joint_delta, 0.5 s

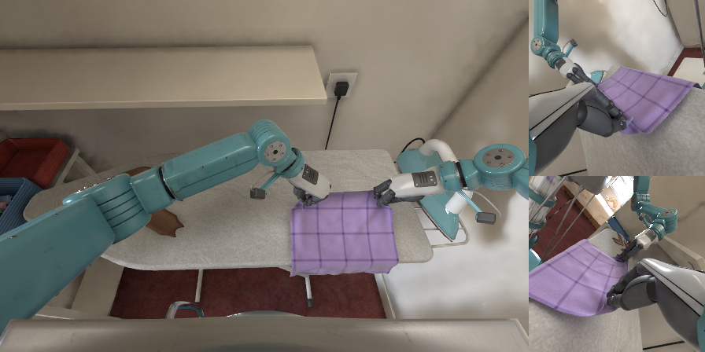R joints 46 71 -70 95 129 -47 -97, 396 -294 964, 17 20 -96, 5 98 21, 0, tips 15 41 125, 22 49 125, 4 48 126. L joints 54 5 -70 82 64 -64 -42, 398 -106 964, 16 0 -99, 23 97 4, 0, tips 14 -41 124, 22 -48 125, 6 -48 126. Torso joints 432. Base. Head 0 54. Camera 105 0 1478, 58 0 -81, 0 -100 0

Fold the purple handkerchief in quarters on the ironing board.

Rt505534483i496478488m501488493 L500501500501499500501500t505470485i496522488m500512493
